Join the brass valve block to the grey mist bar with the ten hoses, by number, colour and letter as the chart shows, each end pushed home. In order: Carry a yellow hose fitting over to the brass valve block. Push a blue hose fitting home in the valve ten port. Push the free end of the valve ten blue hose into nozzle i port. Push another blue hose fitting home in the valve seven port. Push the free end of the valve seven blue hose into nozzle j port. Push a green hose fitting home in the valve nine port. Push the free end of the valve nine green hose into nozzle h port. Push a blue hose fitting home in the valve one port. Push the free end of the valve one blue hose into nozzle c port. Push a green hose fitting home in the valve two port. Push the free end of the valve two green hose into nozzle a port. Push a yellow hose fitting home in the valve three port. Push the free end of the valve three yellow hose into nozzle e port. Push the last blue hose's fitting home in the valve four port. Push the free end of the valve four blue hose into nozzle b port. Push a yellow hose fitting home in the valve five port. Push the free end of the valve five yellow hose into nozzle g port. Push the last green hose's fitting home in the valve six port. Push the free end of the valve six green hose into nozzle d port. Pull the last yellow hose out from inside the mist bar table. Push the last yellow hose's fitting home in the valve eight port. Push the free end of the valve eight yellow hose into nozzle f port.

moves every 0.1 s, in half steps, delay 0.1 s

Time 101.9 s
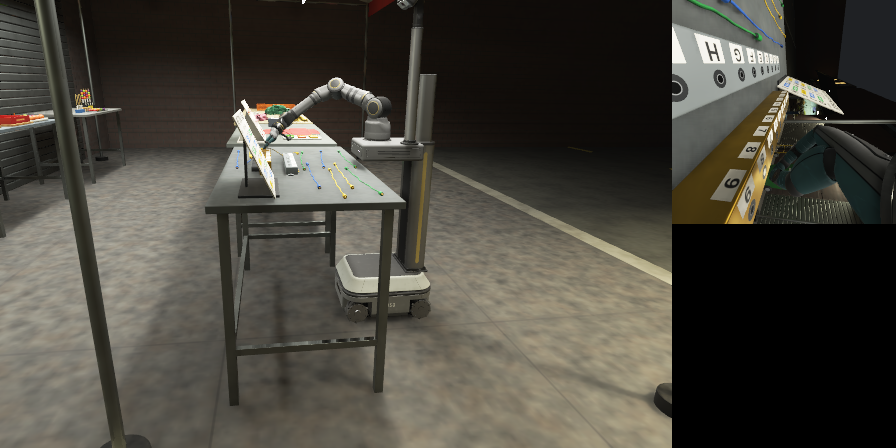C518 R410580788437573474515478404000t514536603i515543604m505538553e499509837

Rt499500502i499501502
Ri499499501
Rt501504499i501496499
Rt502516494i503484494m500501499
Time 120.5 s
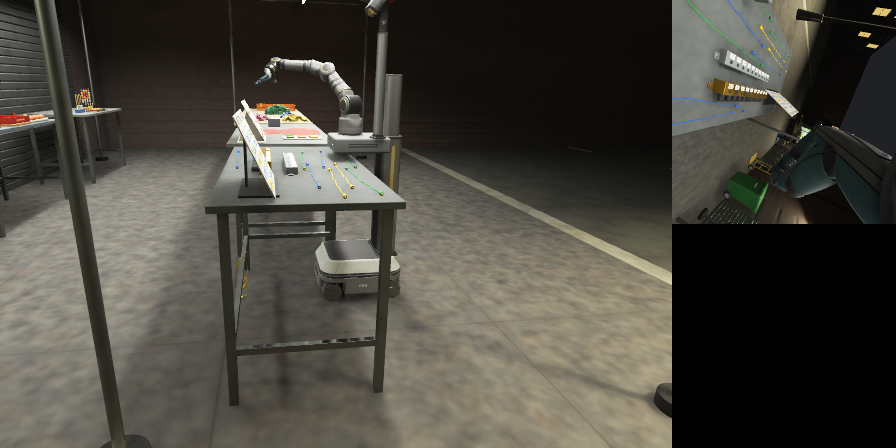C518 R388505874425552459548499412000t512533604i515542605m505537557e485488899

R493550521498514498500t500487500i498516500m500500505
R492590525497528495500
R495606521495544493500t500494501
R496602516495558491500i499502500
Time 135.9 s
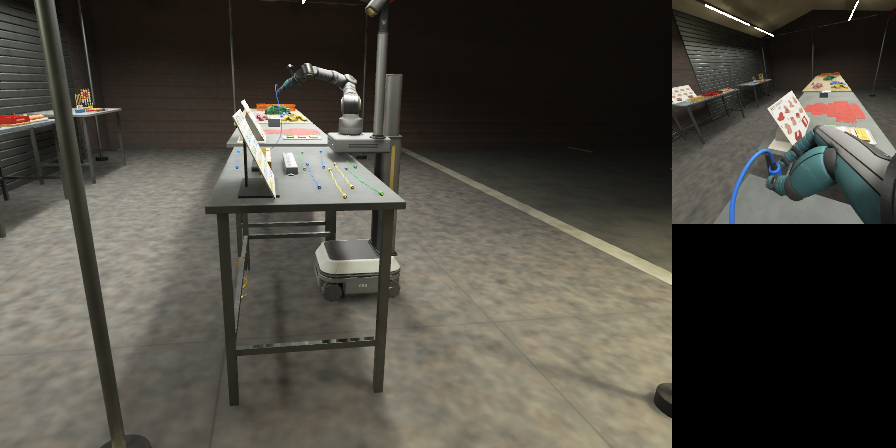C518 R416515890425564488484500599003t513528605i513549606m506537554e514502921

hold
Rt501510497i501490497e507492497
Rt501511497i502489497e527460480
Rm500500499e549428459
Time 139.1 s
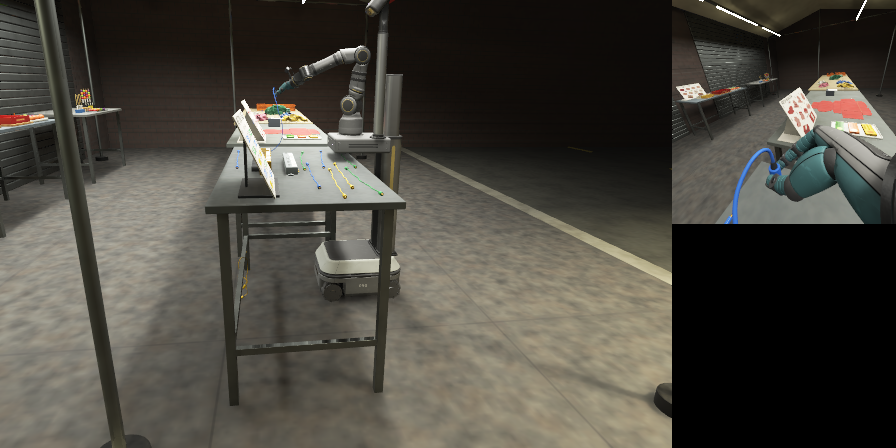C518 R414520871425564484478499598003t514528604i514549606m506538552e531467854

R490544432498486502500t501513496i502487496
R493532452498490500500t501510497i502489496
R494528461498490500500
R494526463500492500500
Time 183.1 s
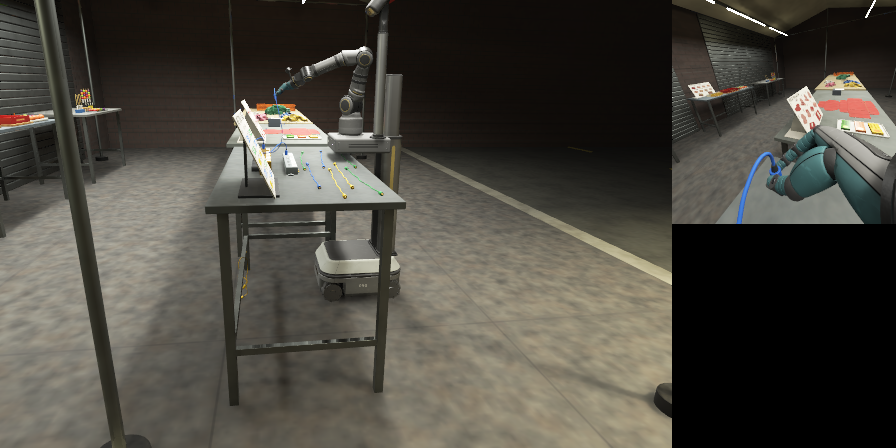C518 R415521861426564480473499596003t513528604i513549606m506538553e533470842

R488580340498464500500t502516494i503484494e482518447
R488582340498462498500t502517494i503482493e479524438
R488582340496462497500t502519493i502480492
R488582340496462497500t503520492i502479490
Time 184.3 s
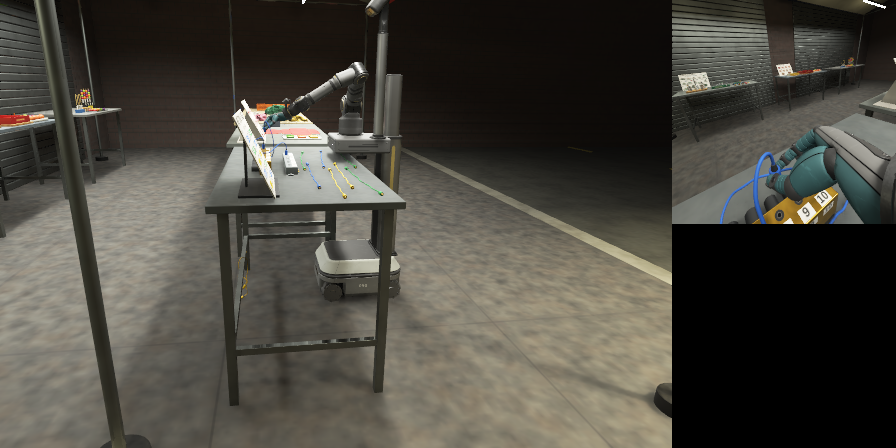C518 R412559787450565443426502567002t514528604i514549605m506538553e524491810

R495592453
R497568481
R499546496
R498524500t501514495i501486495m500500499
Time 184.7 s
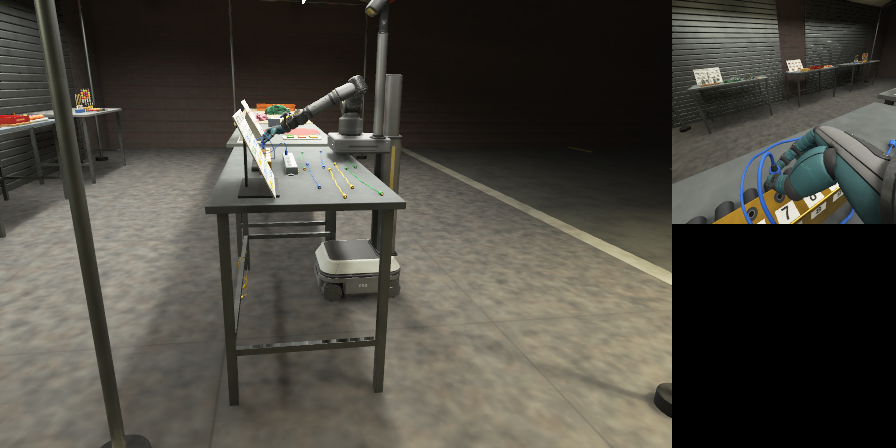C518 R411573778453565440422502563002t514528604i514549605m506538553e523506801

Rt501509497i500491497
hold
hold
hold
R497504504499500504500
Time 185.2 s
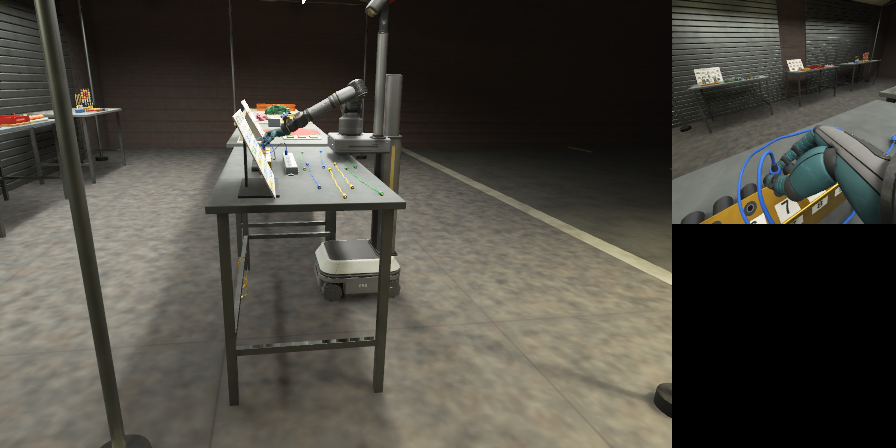C518 R411575778453565439422502562003t514528604i513549606m506538552e523510800

R497508504499500508500
R497510504499500510500
R498508502
R498508502499500506500
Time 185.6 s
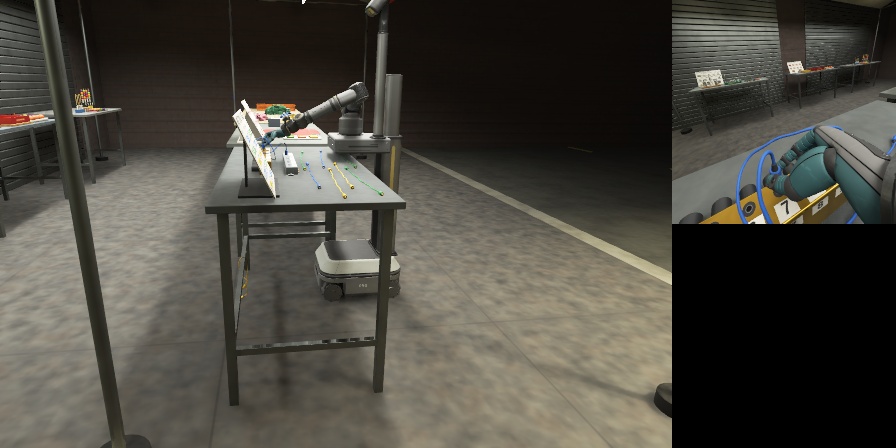C518 R411576778452563439422500562003t514528604i513549606m506538552e525515799

R498510502
R498512502
R500512502
hold
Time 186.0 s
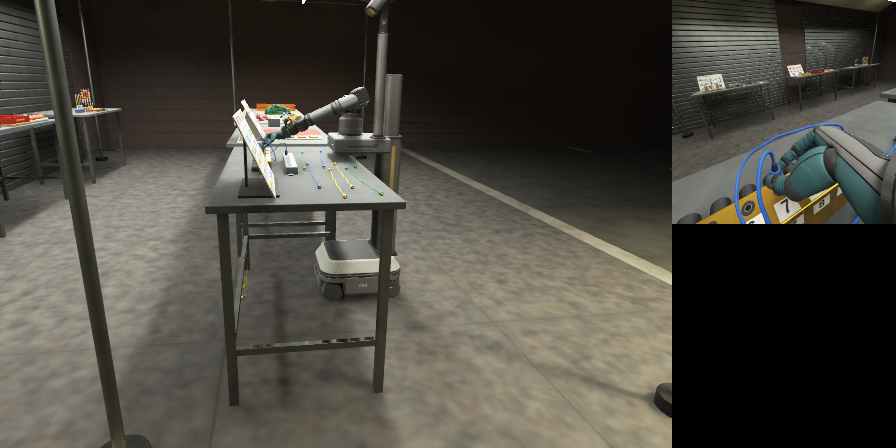C518 R411577778450562439422499562003t514528604i513549606m506538552e527519798

R500506502
Rt500509497
Rt499511497i502488496
Rt500513496i503486495
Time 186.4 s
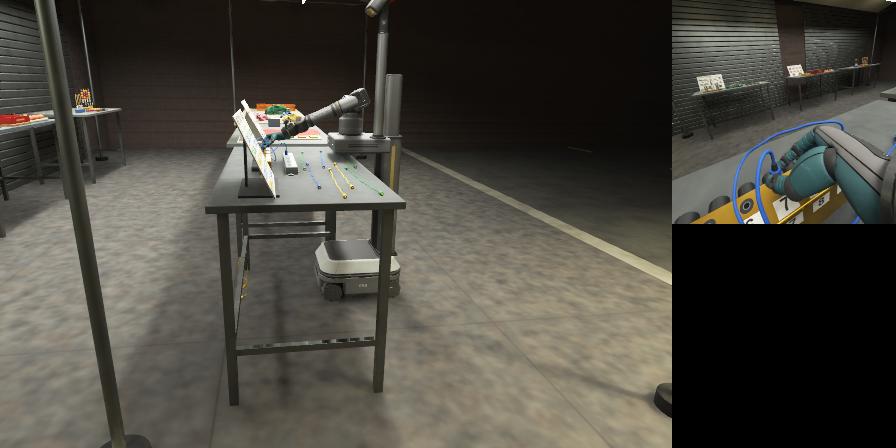C518 R411578779450561439422498562003t514528604i513549606m506538552e527521798

Rt500516495i503484494
Rt501519493i503482492
R498504502t501520492i503480491
R498508502
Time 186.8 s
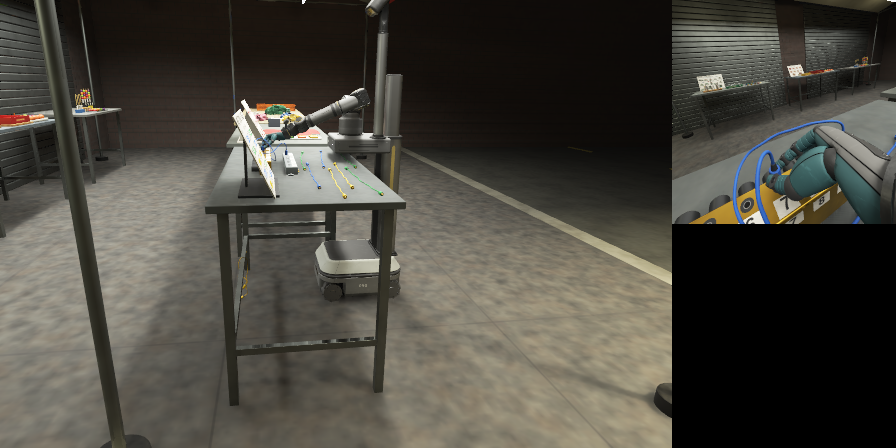C518 R411578778450561439422498562002t514528604i514549606m506538552e527521798

R498512502i504480491
R500516502
hold
hold
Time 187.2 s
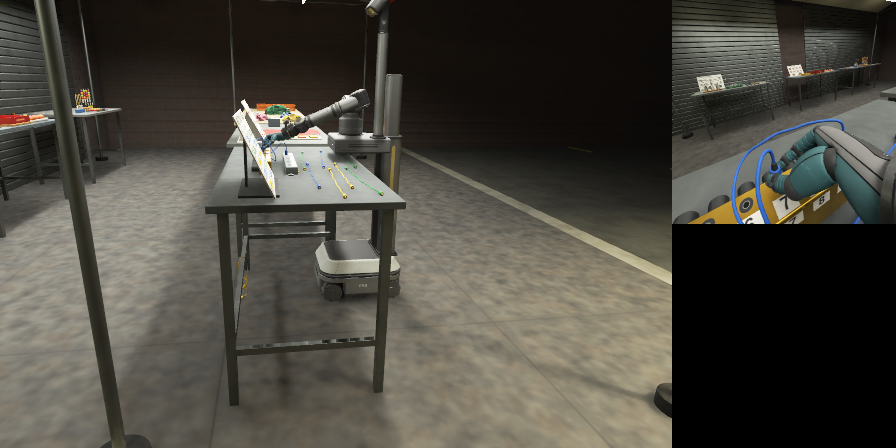C518 R411579779450561439422498563002t515529604i513549605m506538552e527522798

hold
hold
R498504500t499510497i502489496
R498500500t499500500i500499500
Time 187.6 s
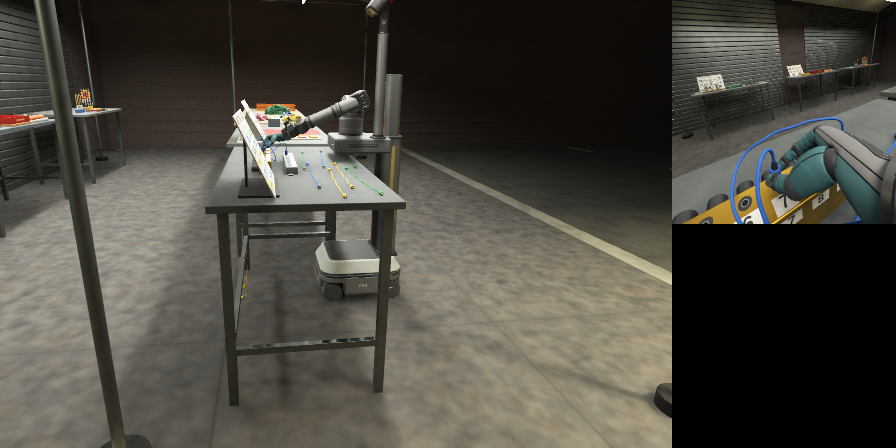C518 R411580779450561439422498563002t515529604i513549606m506538552e527522798

R498498500502500498500t500499500i500501500
R498496500504500499500t500498500i500501500
R500490500514500502500t500498500i500502500
R500484498522502503500t500498500i500502500
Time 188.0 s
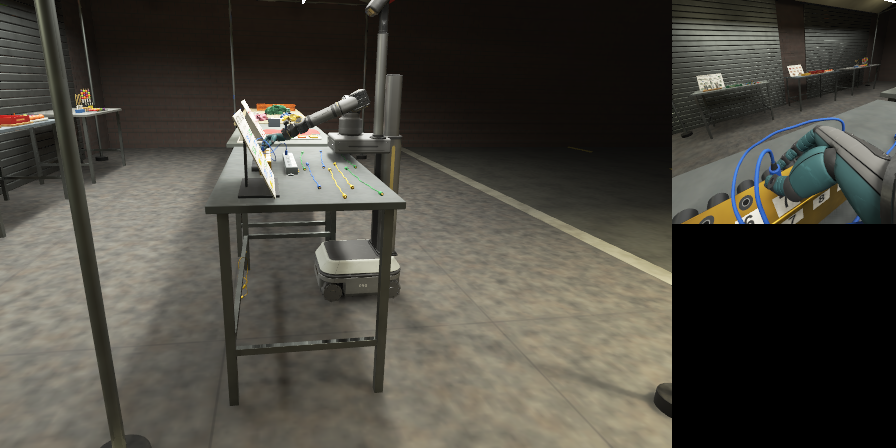C518 R411580778450562440422498562006t515526605i513551606m506538552e527521798

R501480496528502504500t500497500i499503500
R501478494528502504500t500499500i500503500m500500502
R499484496522500503500t499499500m500498503
Rt498500500i500501499m500500505
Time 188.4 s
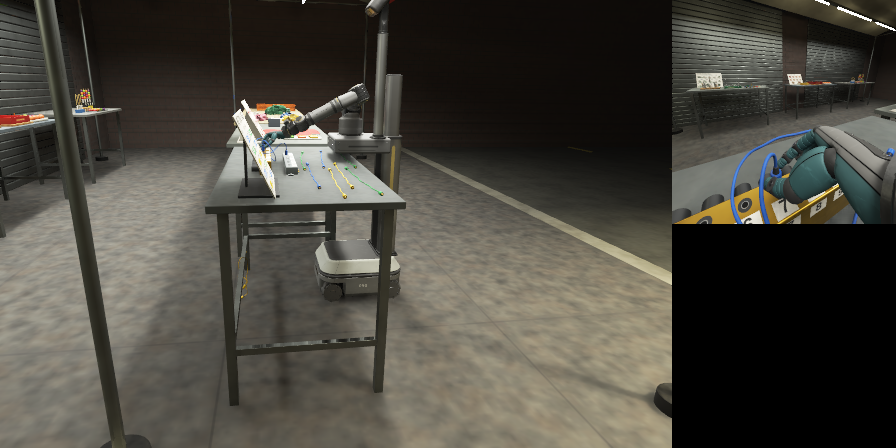C518 R411577778448569449423488562009t515524605i513554606m506537553e526516799

Rm500500505
R500498500m500500503
Rm499498504
Rm499499503
Rt500503500i500499500m500501504
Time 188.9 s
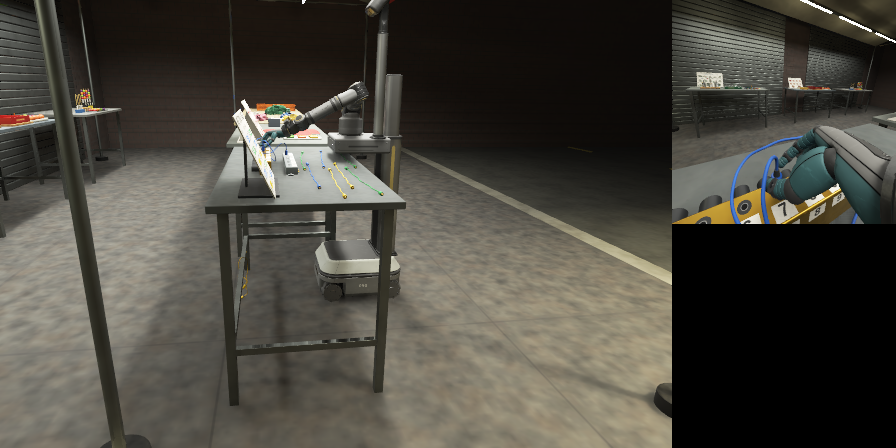C518 R411576778448570452423484561009t513524605i513555605m505535560e525513799

R497498504t500505500i500496500m500501502
R495498505t500505500
Rt499505500i500496500
Ri500496500
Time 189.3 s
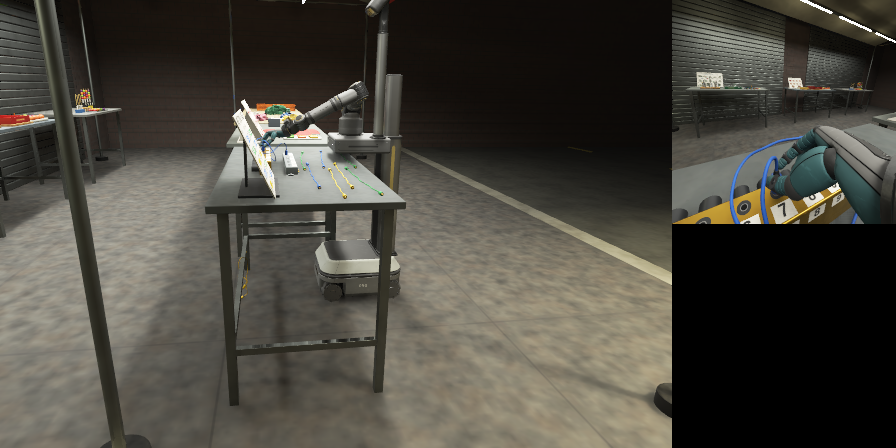C518 R411576778448570452423485561003t513528605i513552605m505536562e525513799

Rt499500500i501496500
Rt500503498i500498499m500500499
R500502502t500504498m500500498
R500504500t500506499i500497499m500500497
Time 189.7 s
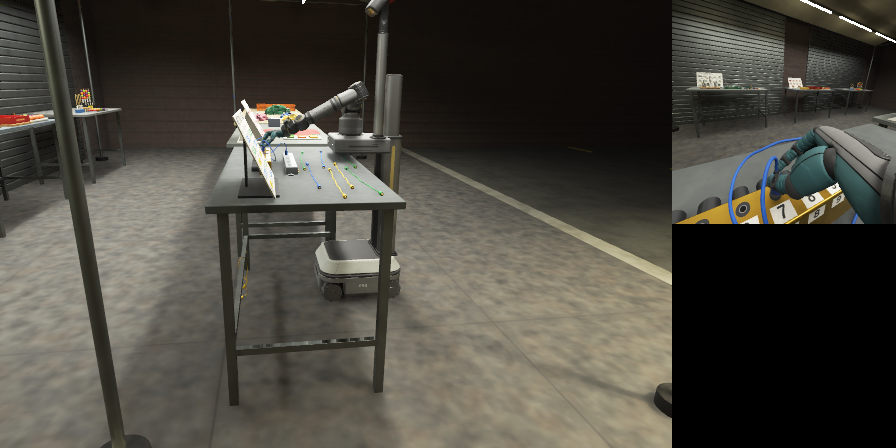C518 R411576778448570452423485561000t513530604i513549605m505536562e525513799

R500508500
R500512500m500500498
Rm500500498
R498510500500500500500
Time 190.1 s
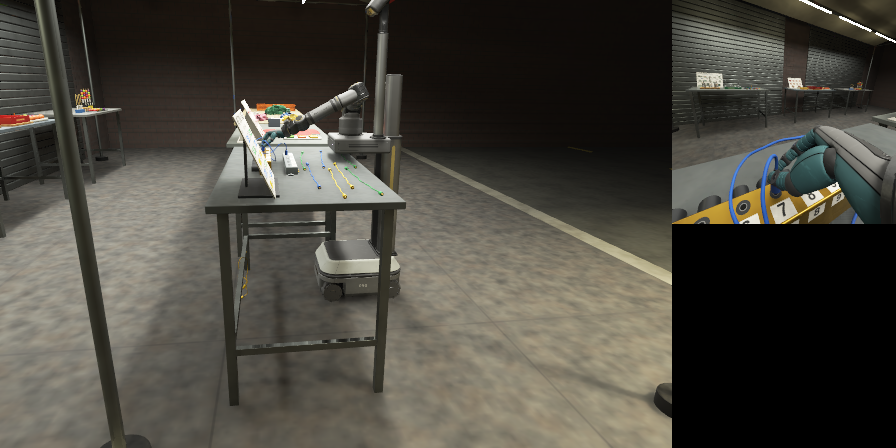C518 R411577778448570452423484561000t515533604i513549605m505537559e525514799

R498508502
hold
hold
R498508502t498504498i501495498
R498510502t498509497i502490497m500500499
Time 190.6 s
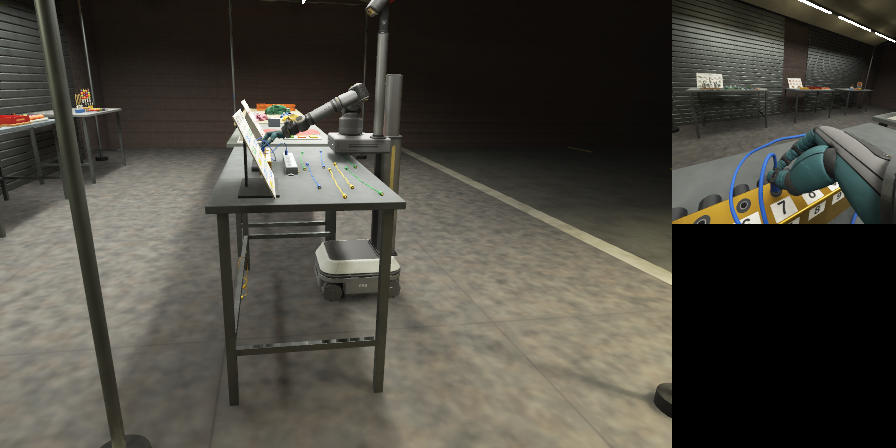C518 R411577778447570451423484561000t516533604i513549605m505537558e525515799

R500512500t499514494i503485494m500500498
R500516500t498514494m500500497
R500518500
R498522500i501485494m500500498
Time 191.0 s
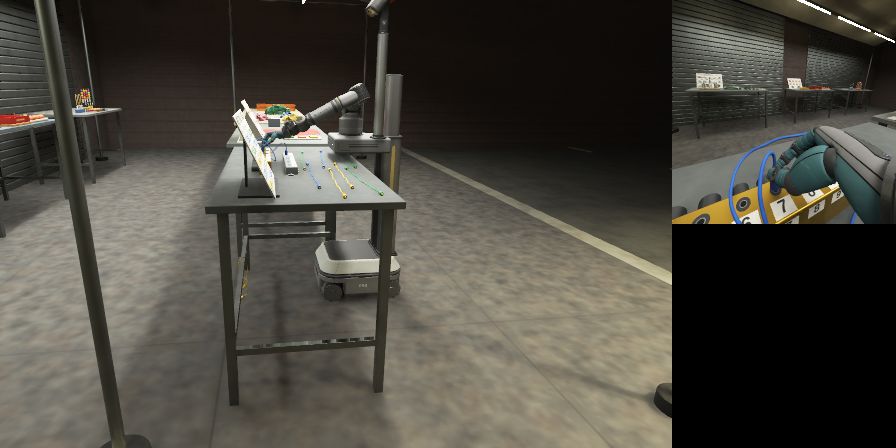C518 R411577778447570452423484562000t518535603i515549605m505537555e526515799

R498524500m500501498
R498524500t497509497i501488496
R500524498t496505499i501492498m500501500
Rt495503499i500494498m500500502
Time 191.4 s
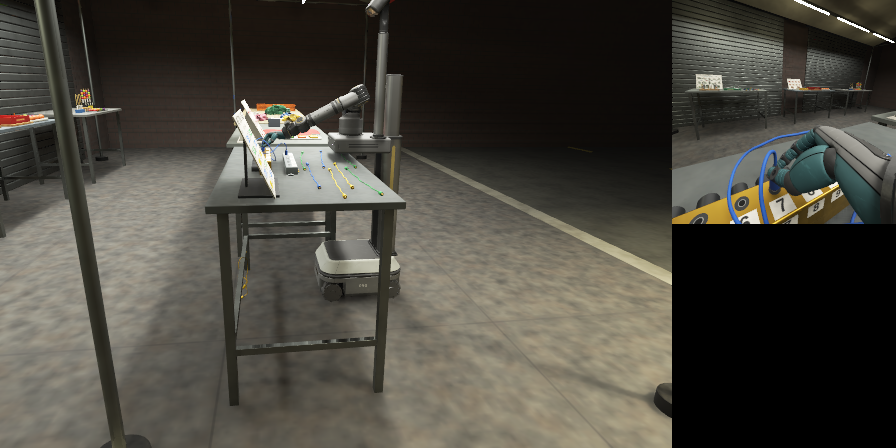C518 R411578778446569451423484562000t518535603i514550605m505538553e526517798

R497514495
R496508497m500499503
R496506497
hold
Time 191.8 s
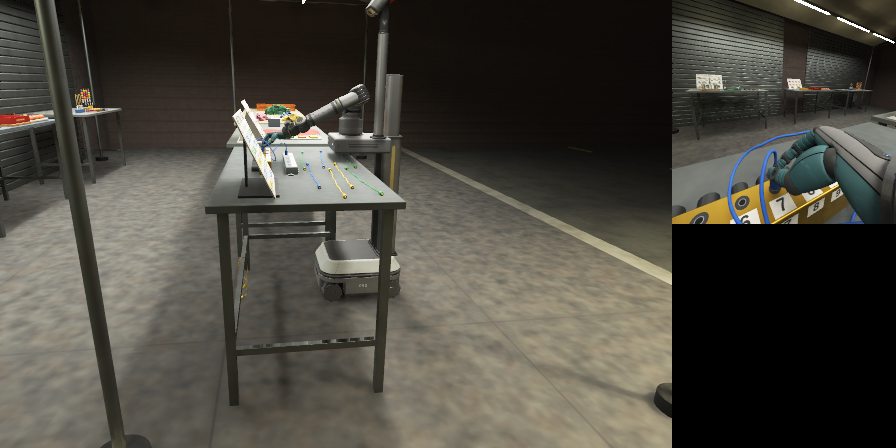C518 R411578778447569452423484562000t518535603i514551605m505537556e526516798

hold
hold
R498510500
R500512498
R500516498
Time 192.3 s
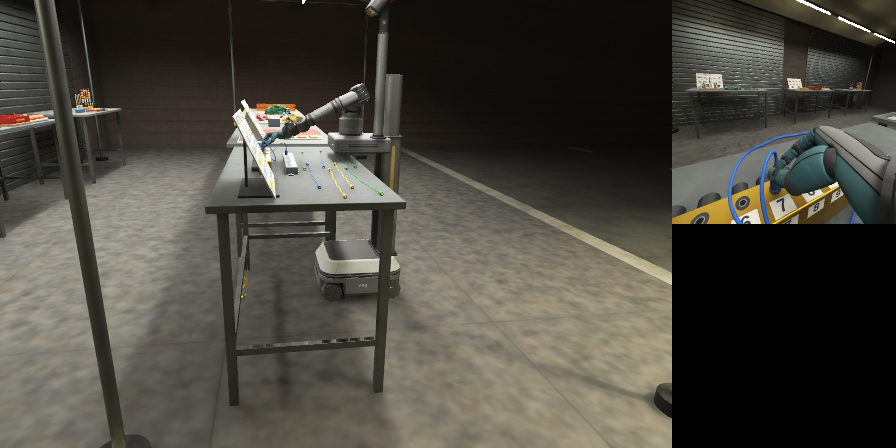C518 R411578778447570452423484562000t517535603i513551605m505537557e526516799

R500520498
R500522498
R501526496
R501526496
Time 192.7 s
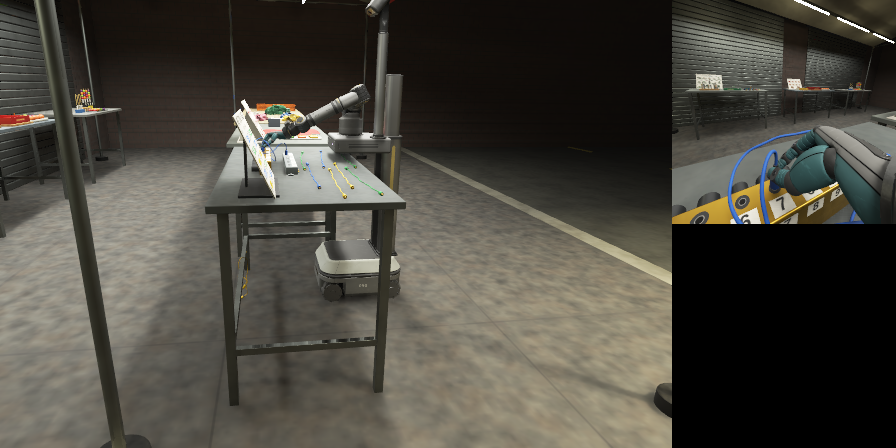C518 R412578778446569452423484562000t518535603i513551605m505537557e526516799

hold
R499516496
R496506497
hold
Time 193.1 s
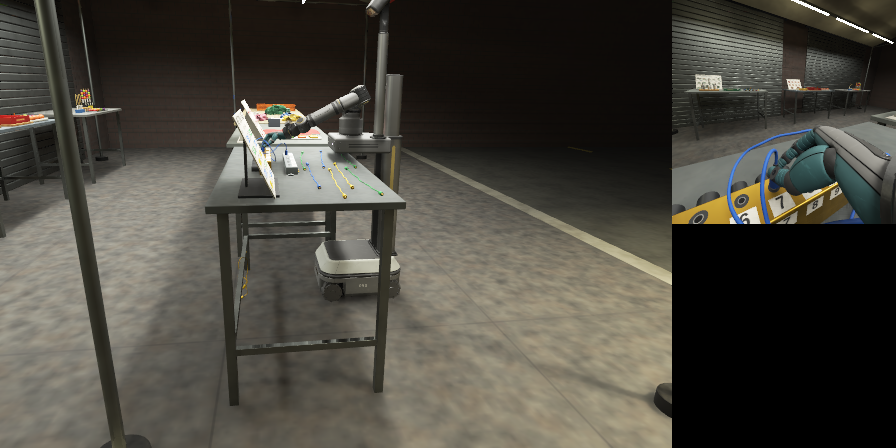C518 R412579778447569452423484562000t518535603i514551605m505537557e526517798

R496500499t497503499m500500501
Rt498504499
hold
hold
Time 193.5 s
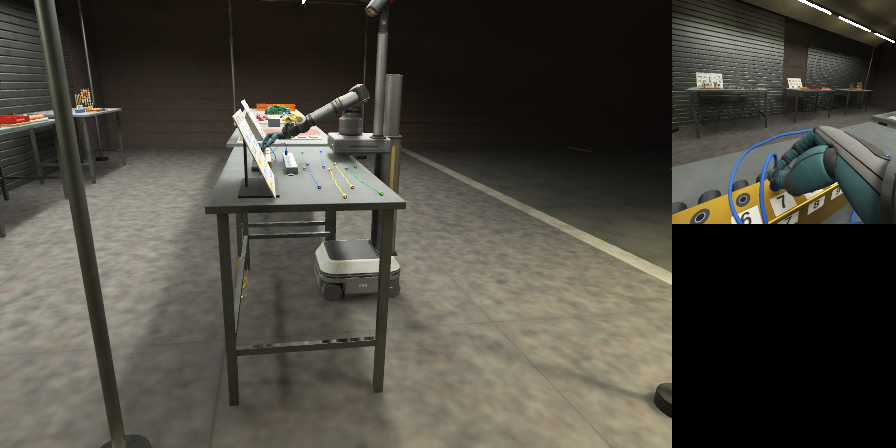C518 R412578778447570452423484562000t516534604i513550605m505537558e526516799

R498500502t499503499i500497499
R500498502t500500499i500501500
R500496502t500499500
Rt500498500i500502500
R500494502t500497500i500502500
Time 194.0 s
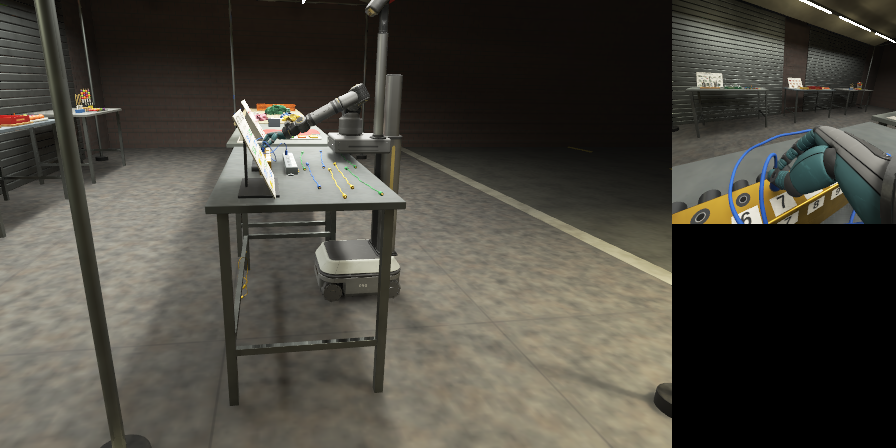C518 R412578778447570452423484561000t516533603i513551605m505537558e526515799

R503492505t500497500i500503500
R507488509t499491500i500505500m500500502
R511476518t498491501
R513442534506498499500t497493501
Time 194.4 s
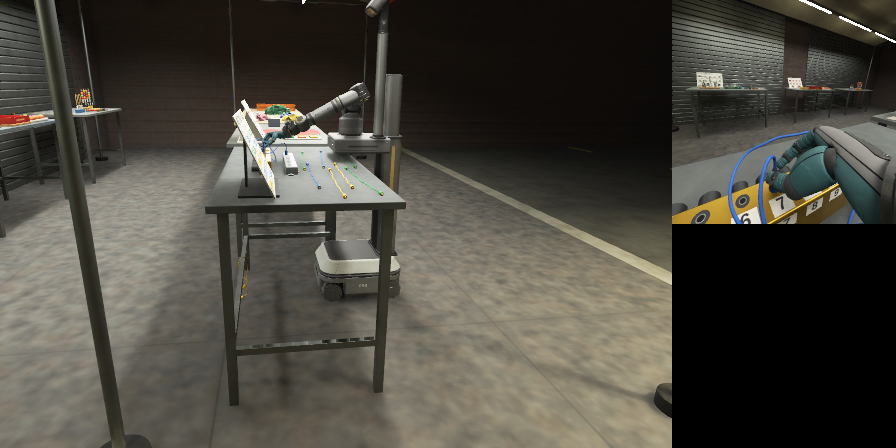C518 R412577778448570452423484561004t516529604i513554605m505537558e526514799

R508406554515494496500m500500502
R489388571529486492500t498498500
R465392582542480488500m500500502
R437418585553474486500
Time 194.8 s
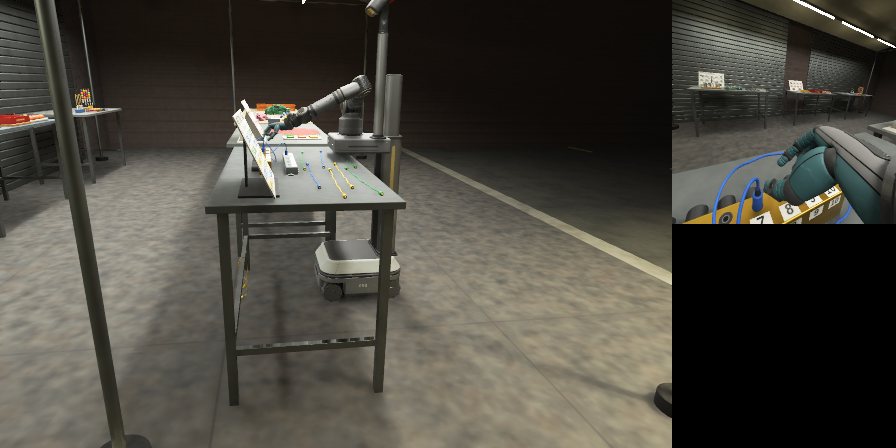C518 R414566784450574455421482558012t513522605i513557605m505537561e528503803

R416442584557472484500
R404464587559470485500
R402474588561470485500
R416480599561468485500e398462586
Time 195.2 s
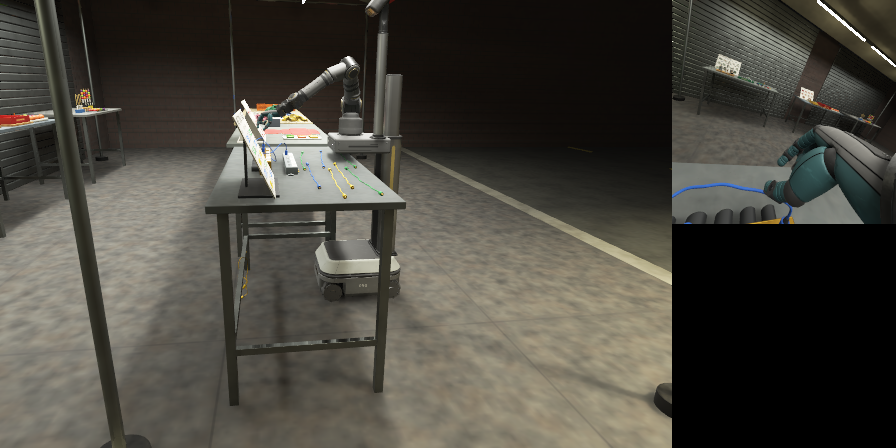C518 R403557798461588472412474540013t513521604i513557605m505537562e511483818

R435486610561468485500e429476568
R466492620561468485500e462482551
R491498624561468485500e486482542
R516502624563468485500e503480537
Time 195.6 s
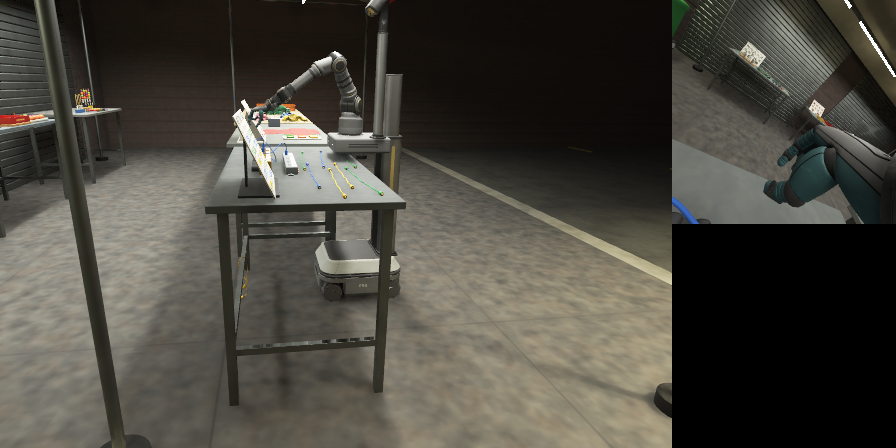C518 R392555814471596496405472516013t513521604i513557605m505537562e497478830

R532510622563470483500e511480532
R540528613563470483500
R538548607563470483500
R530574596561470483500
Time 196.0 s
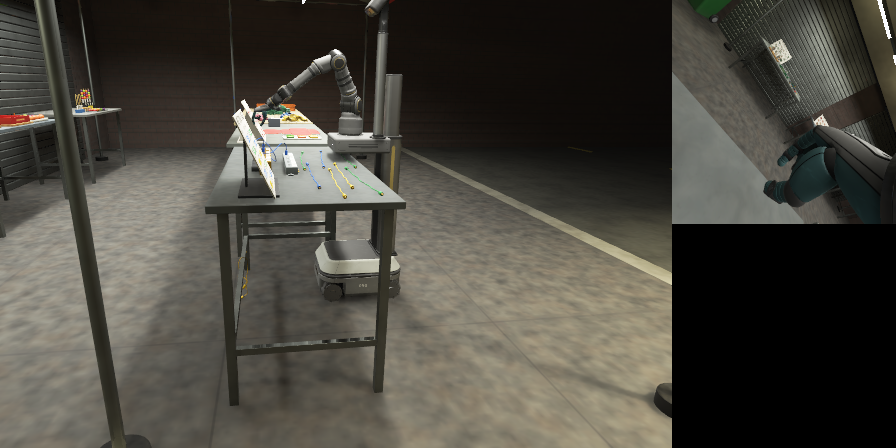C518 R395555831476595520403477495013t513521604i513557605m505537562e498475835

R524592584559472483500e499606358
R515610573553474486500e493664329
R509620564548478489500e490700341
R502612551535482493500e485688386
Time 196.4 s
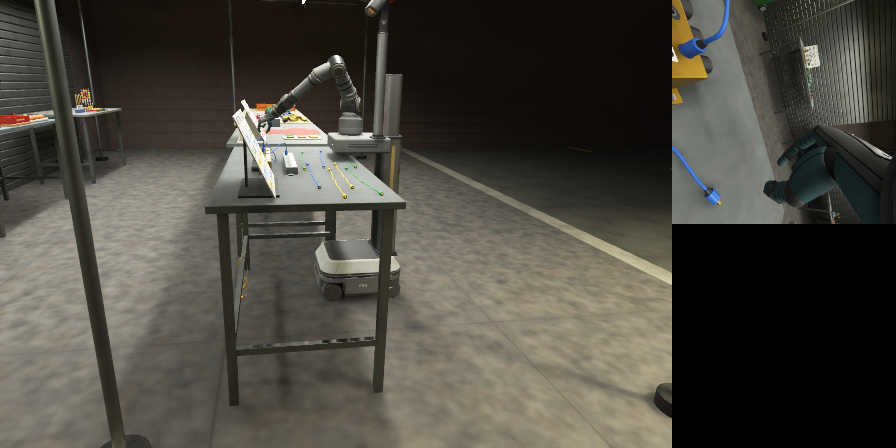C518 R400569848479585549404492472013t513521604i513557605m505537562e498486818

R498596540e484652431
R498572528e485608463
R497550518e489568482
R499530510502500500500e495536491
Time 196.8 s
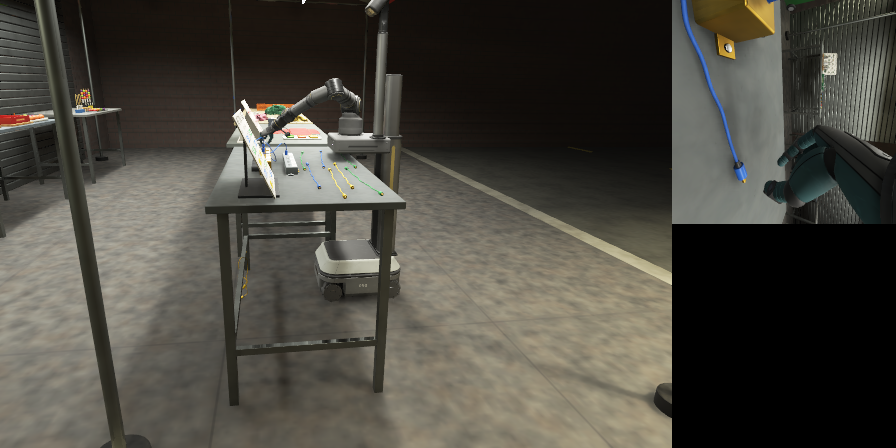C518 R400584855477577560407500464013t513521604i513557605m505537562e495512804

Re496518497
hold
hold
hold
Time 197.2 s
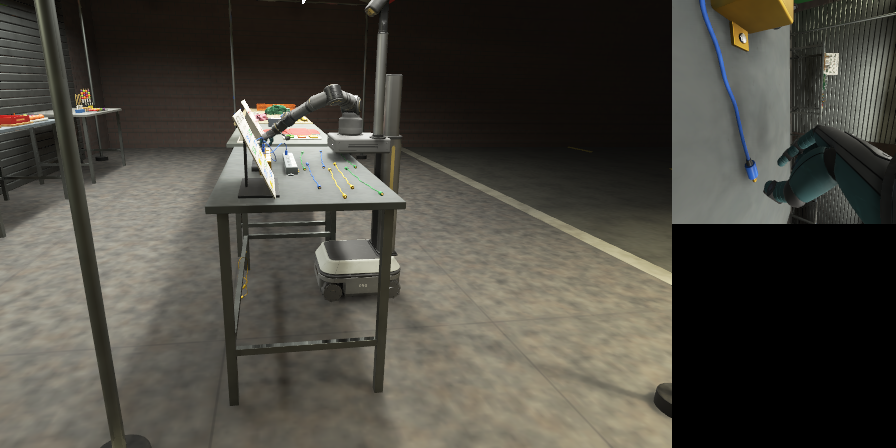C518 R400588856477576560407500464013t513521604i513557605m505537562e495516803

R498508500498498500500
R500520500498496500500
R500532500498494500500e495534495
R500540502498494500500e490530499
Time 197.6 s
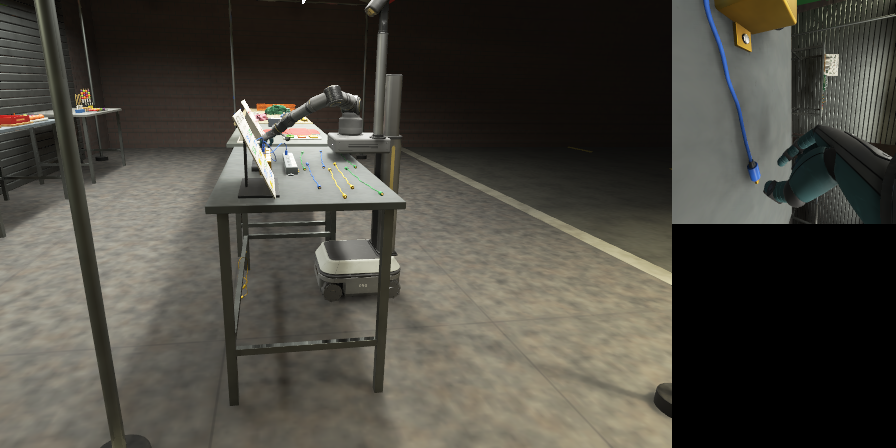C518 R400589856476577560407500463013t513521604i513557605m505537562e495518802

R497540504e486526502
R497536506e485518504
R497526506e487512504
R499520504e489506504
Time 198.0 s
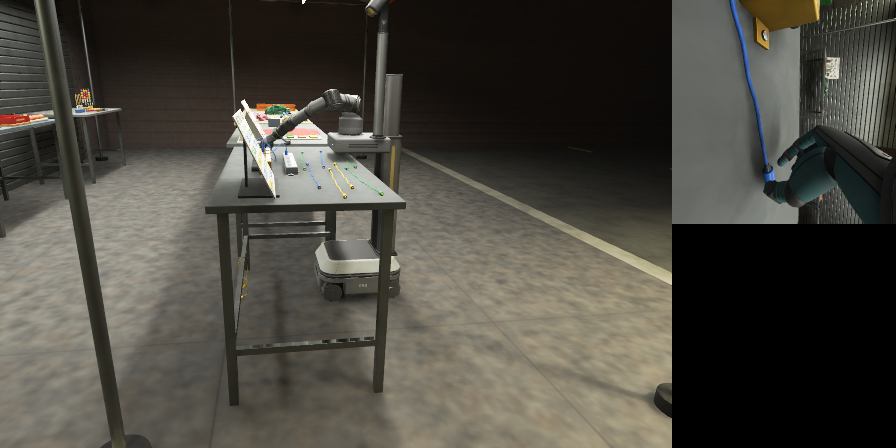C518 R400595856475577559408500461013t513521604i513557605m505537562e493522802

Re493504503
R499506504
hold
hold
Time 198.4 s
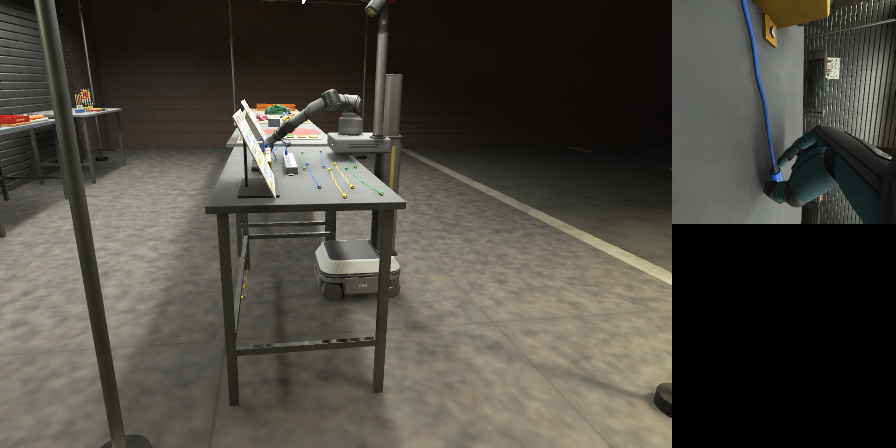C518 R400597856475577559408500461013t513521604i513557605m505537562e492523802

hold
Rt500505500i499496500
hold
Ri500496500
Rt500504500i500495500
Rt500504500i500495500
